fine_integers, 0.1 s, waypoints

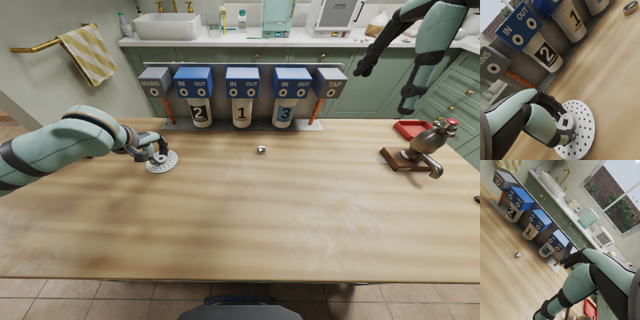R 441 -183 1126, 0 0 -100, 100 0 0, 81, tips 13 -10 103, 18 89 104, 3 90 105. L 548 238 859, 0 0 -100, -98 19 0, 26, tips 13 -18 104, 18 -57 105, 3 -56 105. Camera 234 0 1222, 64 0 -77, 0 -100 0
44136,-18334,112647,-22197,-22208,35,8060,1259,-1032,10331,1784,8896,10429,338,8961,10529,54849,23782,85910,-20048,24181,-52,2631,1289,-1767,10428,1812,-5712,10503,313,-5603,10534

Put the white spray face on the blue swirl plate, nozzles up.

44129,-18353,112651,-22327,-22071,32,8060,1258,-1031,10331,1784,8896,10429,337,8961,10529,54873,23768,85919,-20107,24190,77,1131,1389,-2867,10228,1712,-4912,10403,313,-5203,10434
